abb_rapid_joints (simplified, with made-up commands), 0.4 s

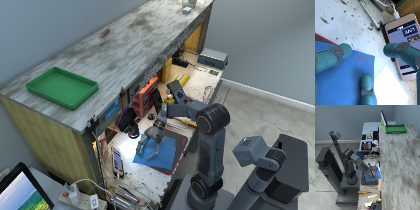R joints 28 6 124 23 99 -86, 389 52 794, 11 83 -54, 98 -2 17, 50, tips 0 -33 147, 29 16 147, -29 16 147. Torso joints 153. Camera 93 568 1689, 30 -67 -68, -89 -45 4
MoveAbsJ [27.6,5.8,124.5,22.6,99.2,-86.0], v10, fine, tool0;
g_MoveTo 49.6;
Set_thumb [0.0,-32.6,146.9];
Set_index [28.5,16.4,146.7];
Set_middle [-28.7,15.9,146.7];
Set_torso [152.6];

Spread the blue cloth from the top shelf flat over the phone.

MoveAbsJ [33.8,4.9,121.0,13.6,107.8,-94.1], v100, fine, tool0;
g_MoveTo 24.2;
Set_thumb [0.0,-19.2,146.9];
Set_index [17.6,10.4,146.7];
Set_middle [-17.9,10.3,146.7];
